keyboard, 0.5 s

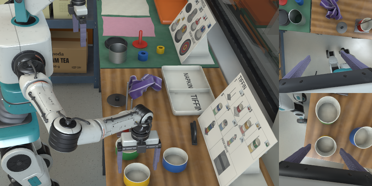R 68 1147 1040, 1 100 0, 99 -1 17, 122. L -214 941 1635, 0 100 0, 35 0 -94, 128. Base. Camera 1222, 4 61 79, 100 -7 0

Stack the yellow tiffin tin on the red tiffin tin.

R> f23
